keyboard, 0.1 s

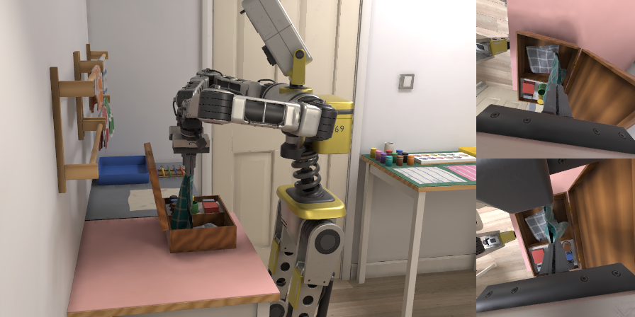R -164 456 1684, 1 98 -19, -98 -3 -22, 2. L -145 463 1597, -6 98 17, -98 -2 -22, 2. Base. Camera 716, 0 25 97, 100 -2 0

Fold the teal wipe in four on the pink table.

R> r11 s1 z3 L> r11 s1 x2
